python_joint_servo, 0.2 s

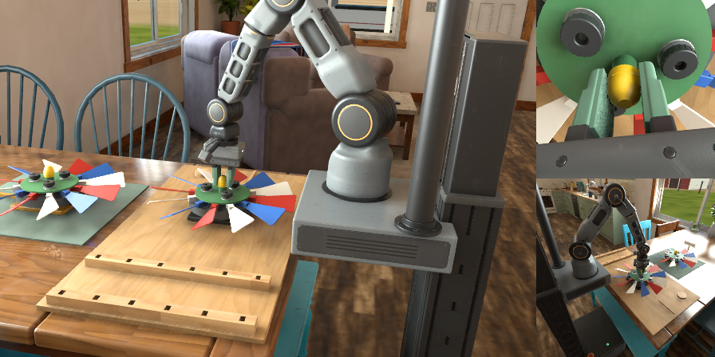R joints 21 31 124 1 24 71, 404 -129 867, 1 0 -100, 100 -4 1, 25. Torso joints 530. Base. Camera 78 1111 1353, 15 -92 -35, -98 -18 4
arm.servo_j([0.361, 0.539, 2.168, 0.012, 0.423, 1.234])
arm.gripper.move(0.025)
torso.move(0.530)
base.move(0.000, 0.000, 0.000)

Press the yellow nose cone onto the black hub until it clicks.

arm.servo_j([0.360, 0.571, 2.159, 0.008, 0.403, 1.239])
arm.gripper.move(0.000)
torso.move(0.529)
